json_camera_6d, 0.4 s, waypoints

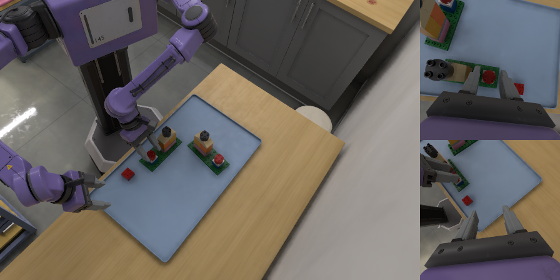R -306 155 880, 42 25 87, 37 83 -41, 56. L -198 40 1048, 32 71 62, -62 66 -43, 43. Base. Camera 1030, 10 -48 -87
{"right": {"position": [-0.306, 0.155, 0.880], "rotation": [0.829, -0.499, -0.253, 0.373, 0.830, -0.415], "gripper": 0.056}, "left": {"position": [-0.198, 0.040, 1.048], "rotation": [0.717, 0.245, -0.652, -0.618, 0.655, -0.434], "gripper": 0.043}, "base": [0.000, 0.000, 0.000]}

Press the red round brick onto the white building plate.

{"right": {"position": [-0.306, 0.155, 0.880], "rotation": [0.829, -0.499, -0.253, 0.373, 0.830, -0.415], "gripper": 0.056}, "left": {"position": [-0.153, 0.031, 0.979], "rotation": [0.617, 0.339, -0.710, -0.742, 0.550, -0.383], "gripper": 0.085}, "base": [0.000, 0.000, 0.000]}
